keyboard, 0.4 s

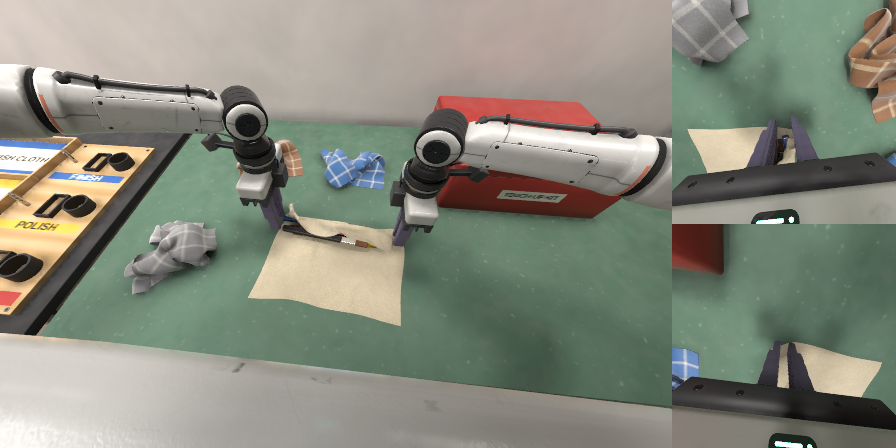R 145 455 290, -1 100 1, -11 1 -99, 14. L -141 449 339, -1 100 0, 11 0 99, 26. Base. Head 6 54. Camera 1269, 0 81 58, 100 0 0

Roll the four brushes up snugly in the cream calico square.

R> r1 L> a3 r10 w1
